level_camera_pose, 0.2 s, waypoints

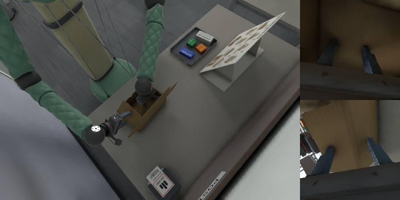R -203 835 231, 48 68 55, -45 73 -51, 69. L -94 914 355, 0 100 0, -66 0 -75, 50. Base. Camera 929, -8 93 37, 100 9 0
R449709308548568555455573449069 L476729339500600500434500425050 B500500500

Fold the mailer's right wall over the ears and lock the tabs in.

R451709310541578547449562441070 L476731339500600500433500425050
